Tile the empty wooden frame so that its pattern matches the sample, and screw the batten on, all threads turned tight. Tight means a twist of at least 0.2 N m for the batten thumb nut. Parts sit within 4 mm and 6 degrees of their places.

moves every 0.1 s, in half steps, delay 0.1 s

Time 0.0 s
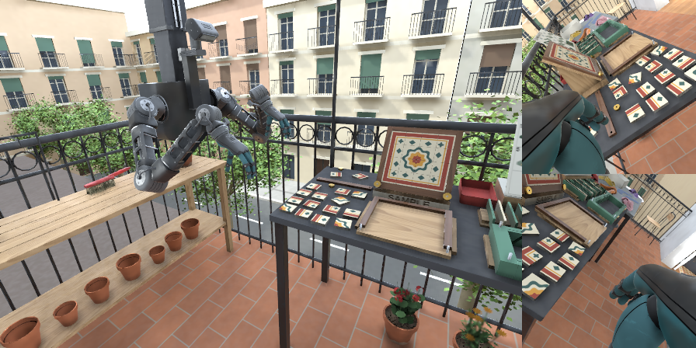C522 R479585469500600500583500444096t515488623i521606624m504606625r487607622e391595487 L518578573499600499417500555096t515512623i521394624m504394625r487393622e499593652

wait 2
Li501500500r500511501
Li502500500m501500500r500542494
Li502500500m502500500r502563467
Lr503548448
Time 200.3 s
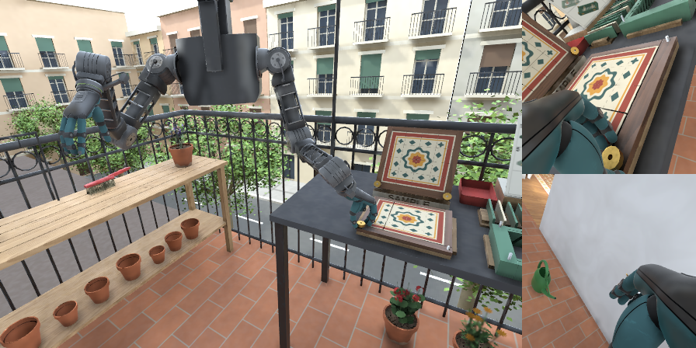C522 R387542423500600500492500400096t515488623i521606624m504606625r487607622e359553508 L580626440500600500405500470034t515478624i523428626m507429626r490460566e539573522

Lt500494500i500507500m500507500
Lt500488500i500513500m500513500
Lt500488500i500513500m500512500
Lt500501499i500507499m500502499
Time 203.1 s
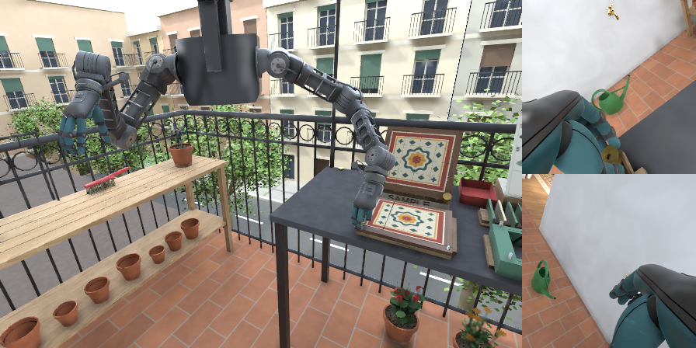C522 R387542423500600500492500400096t515488623i521606624m504606625r487607622e359553508 L580625440500600500567500574018t516470624i524439625m506436626r490457556e590538536

L501498498500592500500t499490497i499505498m500508497
L501498498500524500500t500497499i500502499m500503499
L502498501500440500500t500501500i500498500m500498500
L504498502501410498500t500502500i500496500m500496500
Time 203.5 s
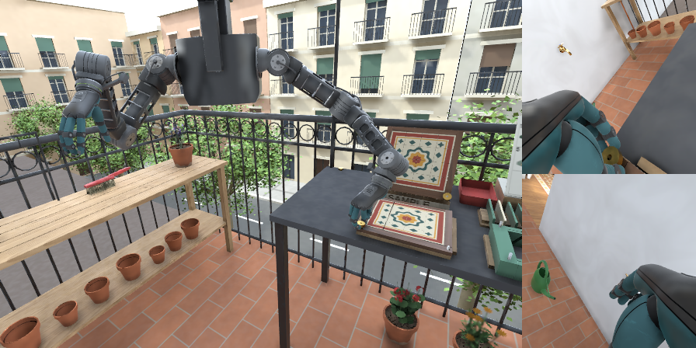C522 R387542423500600500492500400096t515488623i521606624m504606625r487607622e359553508 L580625441500600500579500562020t515472624i524438625m506435626r490457556e589540533

L500498500500424500500t500504500i500495500m500495500
L500498496498436499500t500506500i500490500m500494499r500502504
L498500499498440499500i499491500m500496499r500501505e516470520
L497502501500442500500i499495500r500501505e501498528
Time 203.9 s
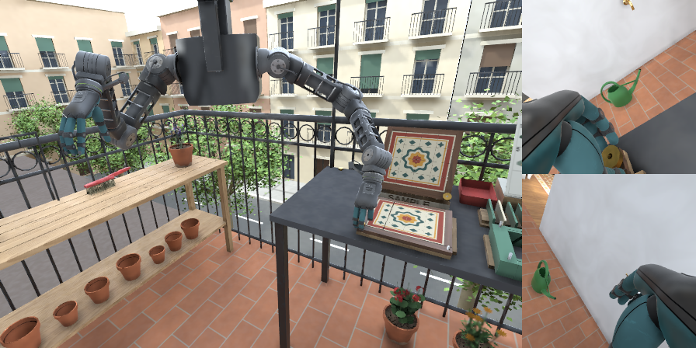C522 R387542423500600500492500400096t515488623i521606624m504606625r487607622e359553508 L580625440500600501540499592034t516477624i524429625m506428625r490458559e593534540

L496500500500442500500i499500500r500501505e482532538
L496500500498440499500i500501500r500501505
L498500499498440499500
L501500498498430499500t499500500r500501502
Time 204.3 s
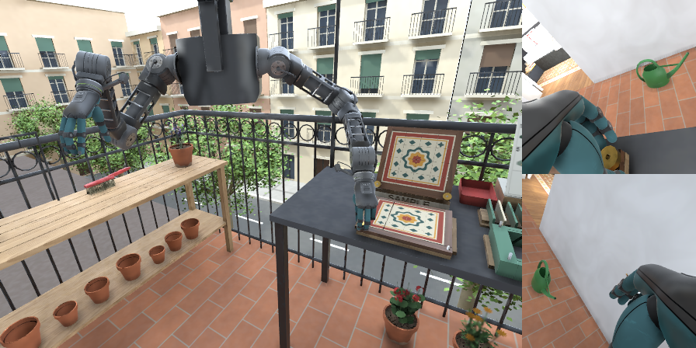C522 R387542423500600500492500400096t515488623i521606624m504606625r487607622e359553508 L579625440500600500500500600035t516478624i523428625m506428625r490459565e587543548

L502500496500416500500
L501500498501404498500
L501500498499392497500
L502500496499382497500
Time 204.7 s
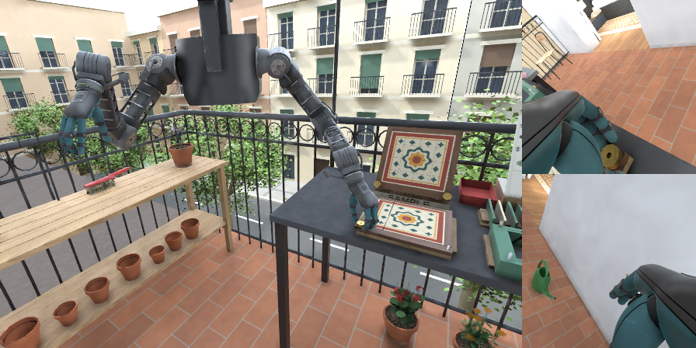C522 R387542423500600500492500400096t515488623i521606624m504606625r487607622e359553508 L580625440499600500439500579035t515478624i523428625m506428625r490460566e564564550

L499502497501376498500
L498500495501374498500e390542396
L500500496501374498500
L502500496501384498500t500494500i500505500m500505500e451498385
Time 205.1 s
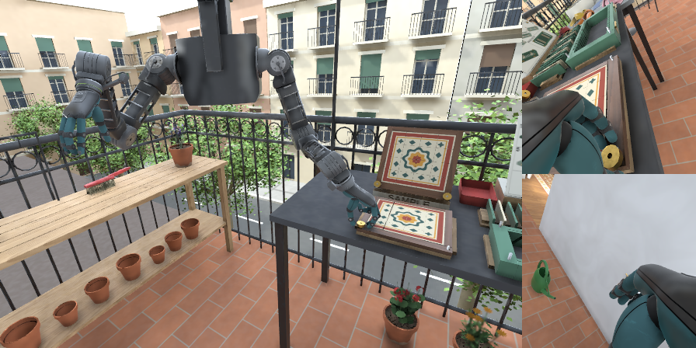C522 R387542423500600500492500400096t515488623i521606624m504606625r487607622e359553508 L580626440499600499400499503035t515478624i523428625m506428625r490460566e541574532

L498500499503426499500t500488500i500511500m500511500
L502498501503470499500t500488500i500511500m500511500
Lt500499500i500501500m500499500
Lt501495498m500498499r500500499
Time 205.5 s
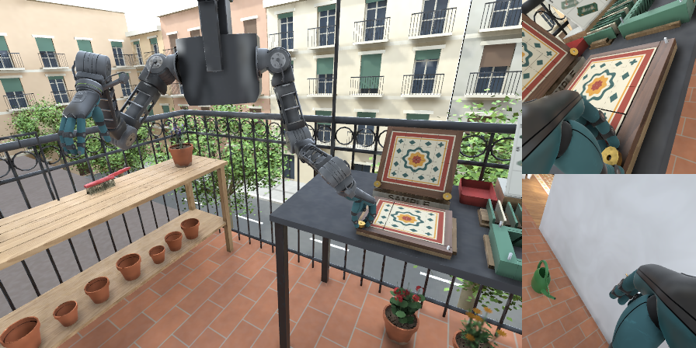C522 R387542423500600500492500400096t515488623i521606624m504606625r487607622e359553508 L580625439500600499405500470021t515472625i524437626m506436626r490460566e538573522

Lt501490496i499500499m500502498r500500497
L500500500500508500500t501487496i499503498m500504498
L500500500500548500500r500500497e534500550
L500500500500594500500t500487497i500506499m500506499r500500497
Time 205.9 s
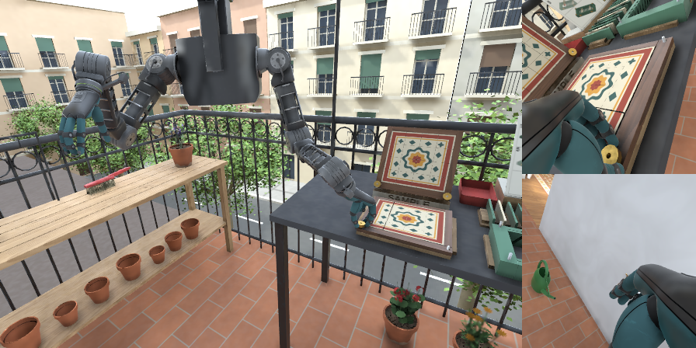C522 R387542423500600500492500400096t515488623i521606624m504606625r487607622e359553508 L579626439500600500402499482019t516470624i523436624m506435624r490460563e541573526

L501498503500620500500m500507498r500500497
L499498502500626500500i500505499m500506498r500500497e600466606
L499498502500628500500m500505498r500499497
L499498502500626500500r500499497
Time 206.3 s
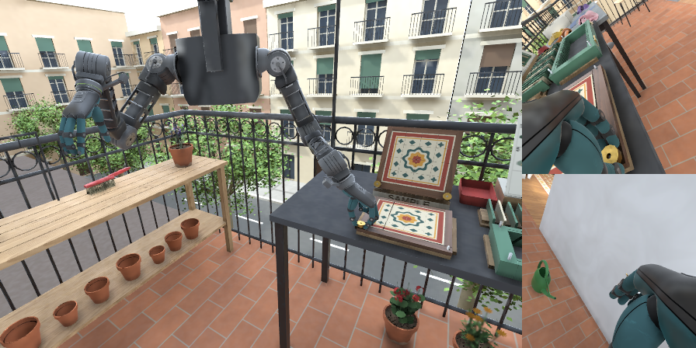C522 R387542423500600500492500400096t515488623i521606624m504606625r487607622e359553508 L579626440500600501422500563019t517470624i524437625m506436624r490460559e560567546

L499498502499618502500e628402537
L499498502499608502500
L500498500499592502500r500499499
L498498499499572502500
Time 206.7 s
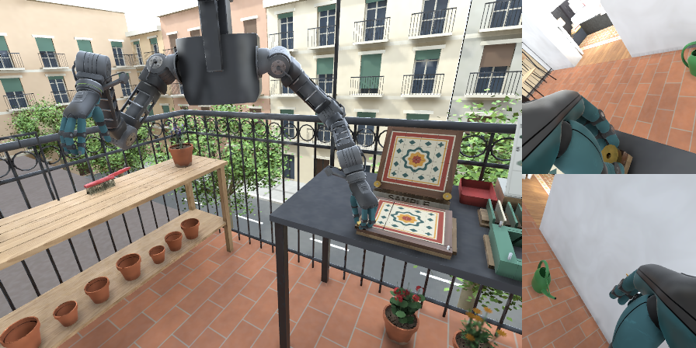C522 R387542423500600500492500400096t515488623i521606624m504606625r487607622e359553508 L580626440501600501486500599019t516469624i524437625m506435625r490459557e584546549

L498498499500558504500
L498498499501552503500r500499499
L503498499501550503500
L503498499499548502500
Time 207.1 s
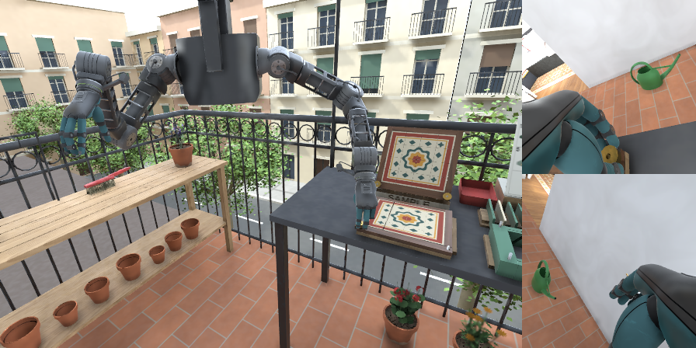C522 R387542423500600500492500400096t515488623i521606624m504606625r487607622e359553508 L580625440500600501525499597018t516470624i524437625m506435625r490457556e595530539

L503498499499550502500
L501498498500552500500e481540497
L501498498500554500500e472554496
L501498498499556502500
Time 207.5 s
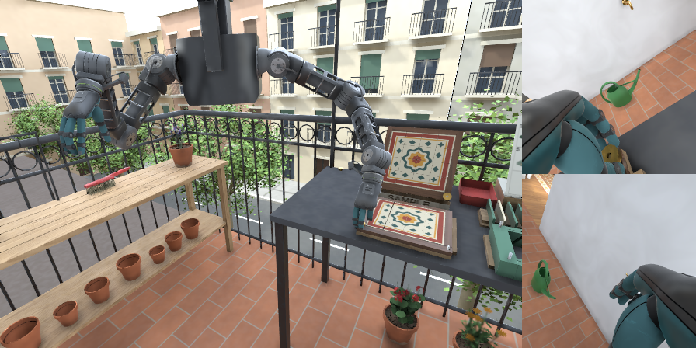C522 R387542423500600500492500400096t515488623i521606624m504606625r487607622e359553508 L580625441501600500558499582019t517469624i524437625m506435625r490457556e592535537

L501498498499576502500
L499498497500596500500t499489497i499504499
L497498496500542500500t500496499i500502500m500502500
L499498497502454501500t500501500i500499500m500499500
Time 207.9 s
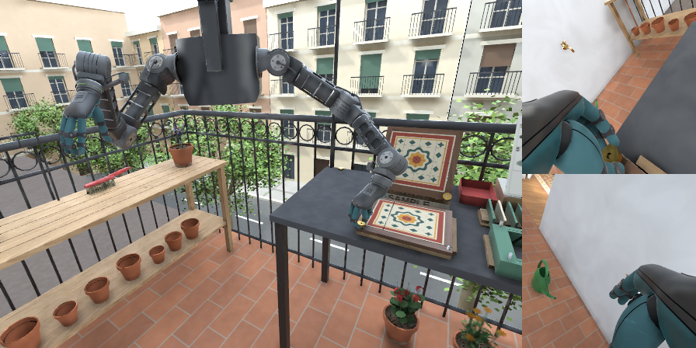C522 R387542423500600500492500400096t515488623i521606624m504606625r487607622e359553508 L580625440500600500586500552020t517471625i524437625m506436625r490457556e587541528

L499500502502414501500t499501500i500497500m500496500
L499500502500422500500t500504500i500495500m500495500
L498498499500436500500t499507500i500493500m500494500r500501504e523462528
L498498499500442500500i500496500m500497500r500503506
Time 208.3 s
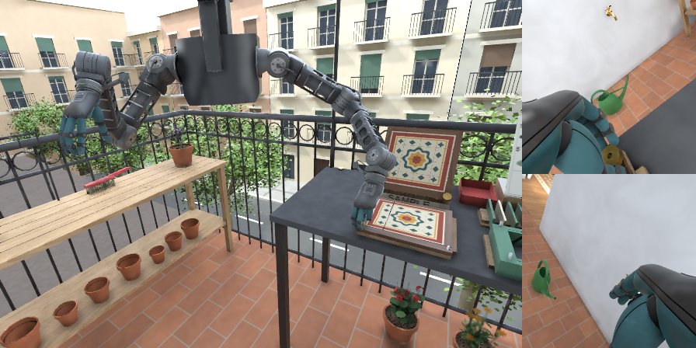C522 R387542423500600500492500400096t515488623i521606624m504606625r487607622e359553508 L580625440500600501551499586029t516475625i524431625m506430625r490458557e592535538

L497500501500444500500i500498500m500499500r500502507e507488520
L496502500500444500500t499501500r500501506e488522535
L495502502500444500500
L498500499498442499500r500500502
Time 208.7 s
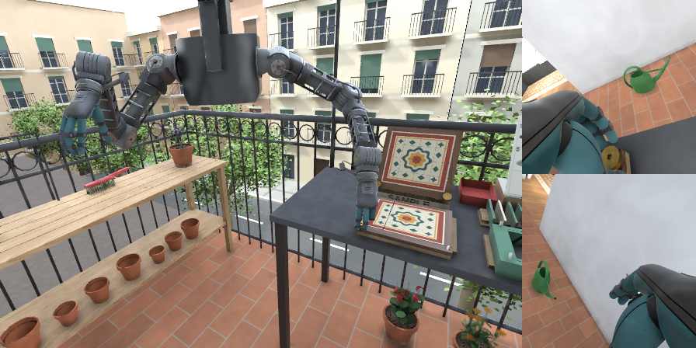C522 R387542423500600500492500400096t515488623i521606624m504606625r487607622e359553508 L579625440500600501514499599034t515478625i524429625m506429625r490460565e591537544

L501500498498438499500r500500501
L501500498498426499500
L501500498501412498500
L501500498501398498500
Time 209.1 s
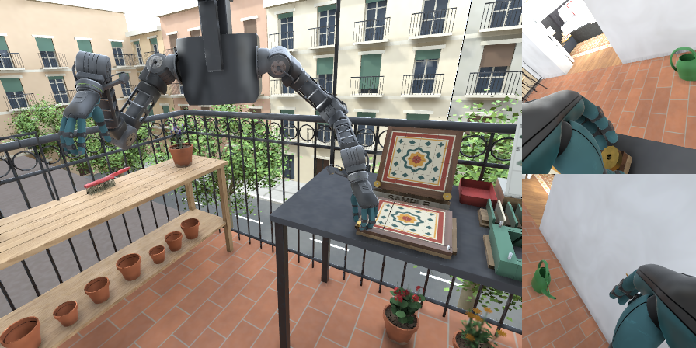C522 R387542423500600500492500400096t515488623i521606624m504606625r487607622e359553508 L579625440499600500464500593034t515478625i524429625m506429625r490460566e575555551

L501500498499386497500
L501502498499378497500
L499502497501374498500e381558409
L500500496501374498500
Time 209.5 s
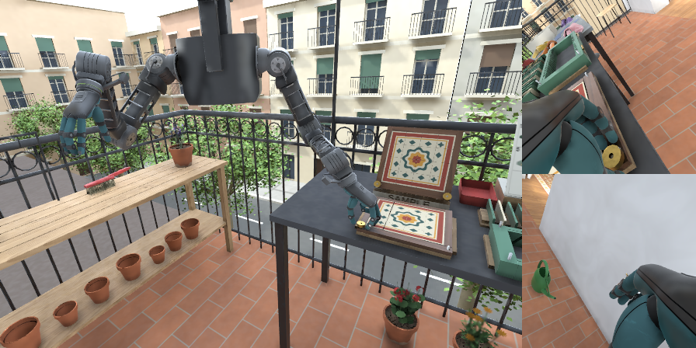C522 R387542423500600500492500400096t515488623i521606624m504606625r487607622e359553508 L580626440499600499407499535034t515478625i524429625m506429625r490460566e549572541

L502500496501374498500e418512378
L499500497503402499500e454496400
L498500499503450499500
L501500503503486499500
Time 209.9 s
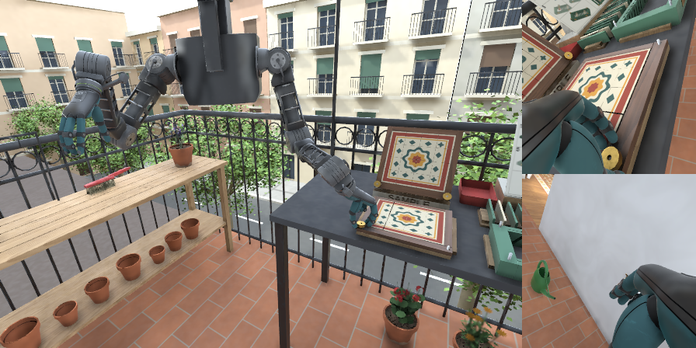C522 R387542423500600500492500400096t515488623i521606624m504606625r487607622e359553508 L580625439500600499404500470034t515478625i524429625m506429625r490460566e539573523

L498502504502498501500
hold
Lt500487500i500510501m500511501
L498500499
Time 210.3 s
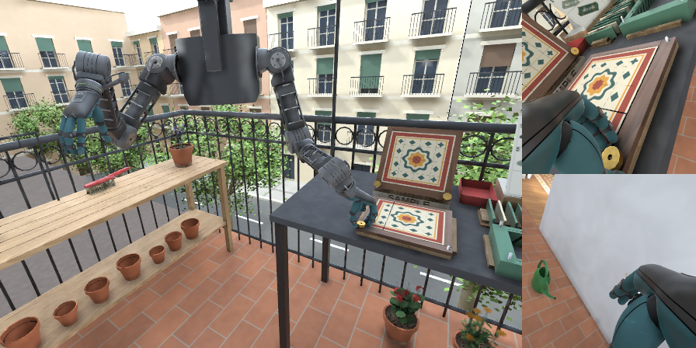C522 R387542423500600500492500400096t515488623i521606624m504606625r487607622e359553508 L580626440500600500405500469029t515475625i524432626m506432625r490460566e538573522

L498502499500522500500t500489500i499511500m500511500
L496502498500564500500t500496498i499499499m500499498
L496502500500596500500t501491496i499500498m500502497r500499498e559498593
L495502502500606500500t502486494i499503497m500504496r500500497
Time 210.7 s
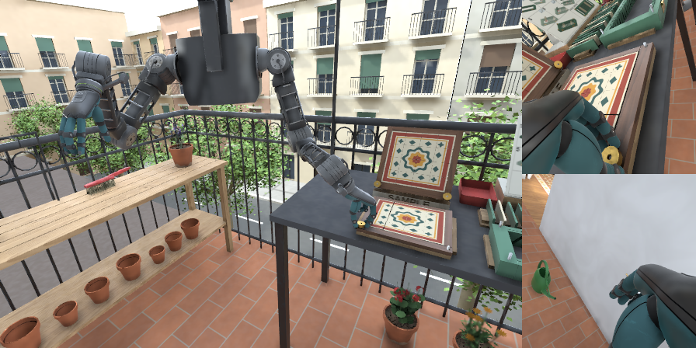C522 R387542423500600500492500400096t515488623i521606624m504606625r487607622e359553508 L579626440500600500401500516020t516470624i524435625m506435625r490459564e544573533

L497500501500608500500t501488496i499505498m500506497r500500497
L498498499499608502500t499488497i499508499m500508498r500500497e598454580
L498498499499608502500i499507499m500507498r500500497
L497498501499608502500r500500497
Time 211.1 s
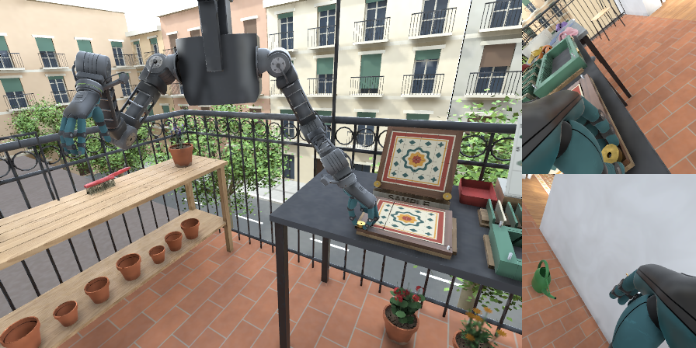C522 R387542423500600500492500400096t515488623i521606624m504606625r487607622e359553508 L579626440500600500440500580018t518469624i524437625m506435625r490460560e563565549

L496498500499602502500t497488496r500499497
L498498499501592503500
L501498498501578503500t496492498i500503499m500506498r500500498e600392465
L501498498499524502500t499497499i500501499m500502499r500501500
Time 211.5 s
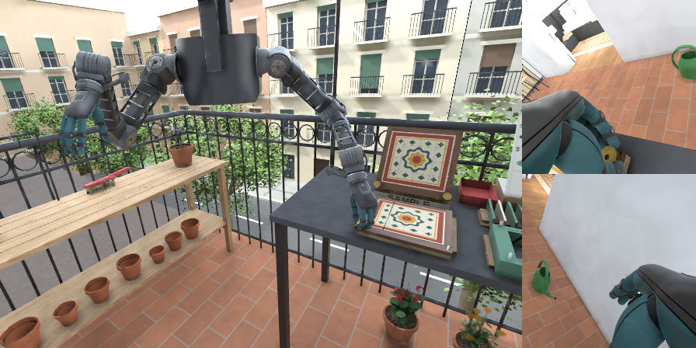C522 R387542423500600500492500400096t515488623i521606624m504606625r487607622e359553508 L579626440500600500495500600017t519469624i524439625m506435625r490459557e585545548

L503498499499462502500t500501500i500498500m500499500r500501501
L502500501499422502500t498503500i500496501m500496500r500500502
L503500499500404500500t499505500i500494501m500495500
L503500499501394498500t498507500i500492500m500494500r500500503
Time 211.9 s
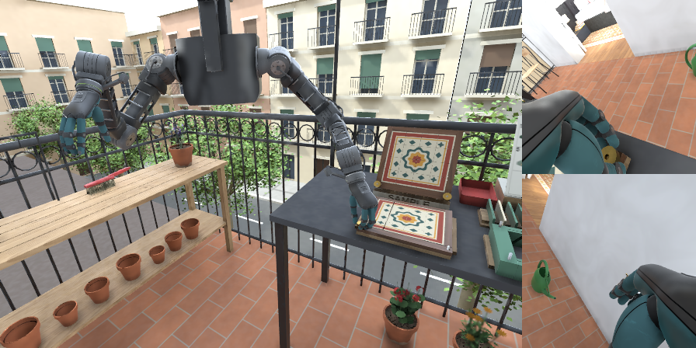C522 R387542423500600500492500400096t515488623i521606624m504606625r487607622e359553508 L579626440499600500452499588024t518472624i524435625m506431625r490459559e571559551

L501500498499390497500m500497500r500501505e384580453
L502500496499390497500t498503500i500497500r500500505
L502500496501390498500
L501498498501392498500r500500502
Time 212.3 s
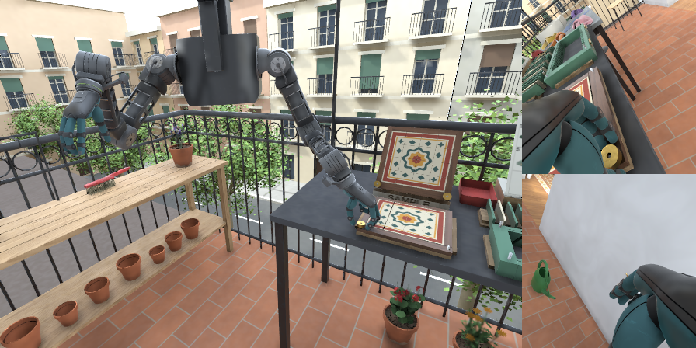C522 R387542423500600500492500400096t515488623i521606624m504606625r487607622e359553508 L579626440499600499405499530033t516477624i524429625m506428625r490460565e549572539

L503498499501392498500e429510396
L504500500501406498500
L503498499503444499500
hold
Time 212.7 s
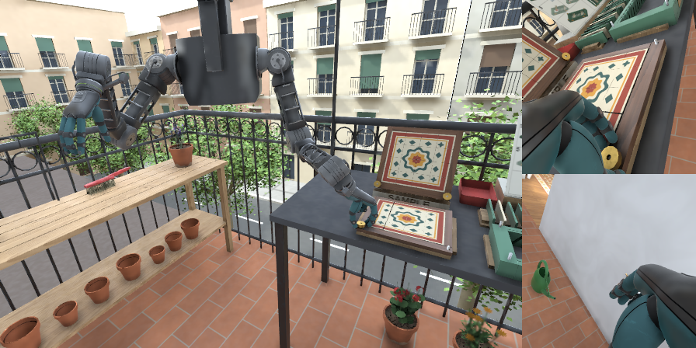C522 R387542423500600500492500400096t515488623i521606624m504606625r487607622e359553508 L580626439499600499404499471034t516477624i524429625m506428625r490460566e538573522

L498500504
L499502502501500498500
hold
hold
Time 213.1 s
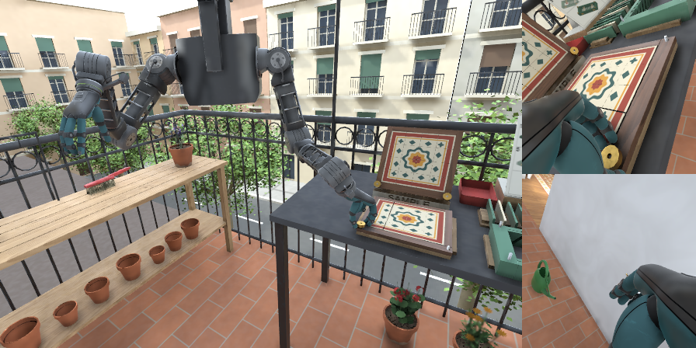C522 R387542423500600500492500400096t515488623i521606624m504606625r487607622e359553508 L580626439500600500405500470034t516477624i524429625m506428625r490460566e538573522

L502498501t499492500i500509500m500509500
L504498502500502500500t499489500i500512500m500512500
L504498502500512500500t500489500i500511500m500512500
L501500503500526500500t500502500m501500500
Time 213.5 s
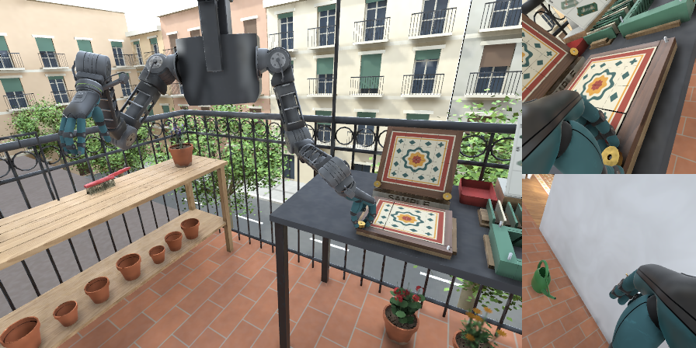C522 R387542423500600500492500400096t515488623i521606624m504606625r487607622e359553508 L580625440500600500404500473019t515472625i524439626m506437626r490460566e538573523

L501502503500552500500t500495498i499502499m500502498
L499502502500572500500t500485496i499505498m500505497r500499498
L498500504500554500500t500477493i498508497m499509496r500500497
L499500502500524500500t498477492i498510496m500509496r500500497
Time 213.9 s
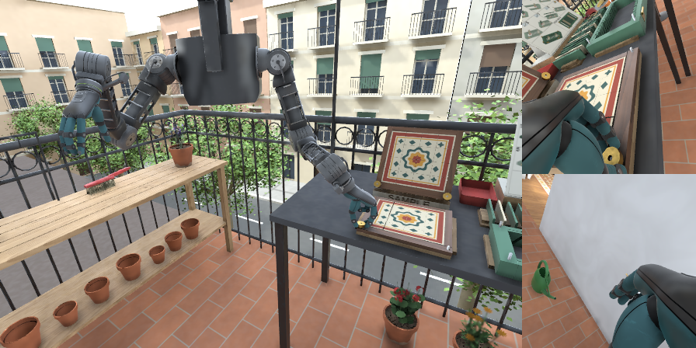C522 R387542423500600500492500400096t515488623i521606624m504606625r487607622e359553508 L580626440500600500401500511018t520471625i524438626m506438625r490459564e544573534

Lt495479493i498511496r500500497
Lt494480493r500500497
Lr500500497
Lt493480493r500500497
